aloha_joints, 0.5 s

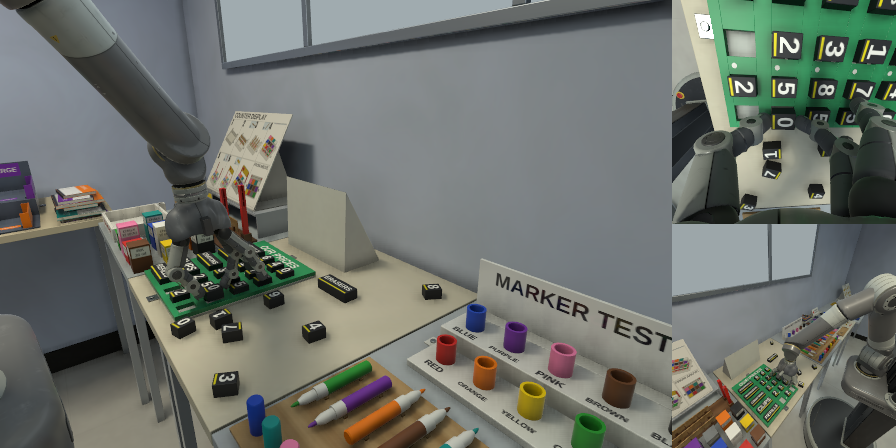R joints -61 25 -29 120 4 42 18, 454 263 899, 8 -1 -100, 99 -12 8, 30, tips 0 -28 176, 30 94 176, 0 25 178, -30 94 176. Torso joints 728. Base. Camera 152 -437 1253, 64 70 -32, 73 -68 -3
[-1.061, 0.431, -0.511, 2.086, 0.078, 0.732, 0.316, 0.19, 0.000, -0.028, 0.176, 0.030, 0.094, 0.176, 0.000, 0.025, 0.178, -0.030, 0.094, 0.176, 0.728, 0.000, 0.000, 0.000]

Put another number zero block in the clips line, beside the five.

[-1.053, 0.445, -0.502, 2.088, 0.094, 0.714, 0.314, 0.10, 0.000, -0.023, 0.175, 0.030, 0.095, 0.176, 0.000, 0.016, 0.175, -0.030, 0.094, 0.176, 0.728, 0.000, 0.000, 0.000]
